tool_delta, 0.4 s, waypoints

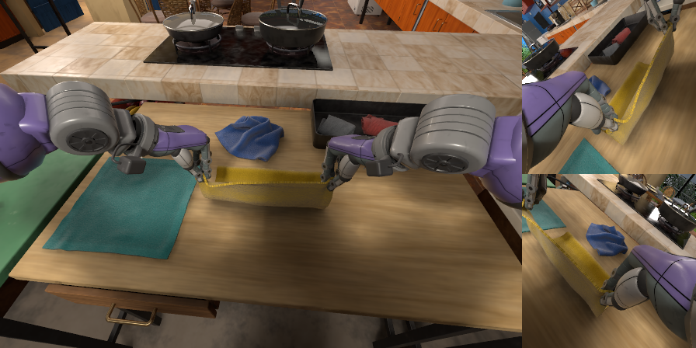R 138 355 291, -13 99 -3, -35 -2 94, 0, tips 15 40 125, 23 52 126, 5 51 126, -13 47 122. L -121 354 311, 11 99 1, -65 8 -76, 0, tips 15 -41 126, 21 -54 127, 4 -51 127, -13 -47 122. Base. Head 0 49. Camera 1305, 0 75 66, 100 0 0

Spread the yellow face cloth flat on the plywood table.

R509471532503497494500t503526489i497485494m500493497r500500500 L517529531498498504500t503471489i499516494m501510495 B500500500 E500500
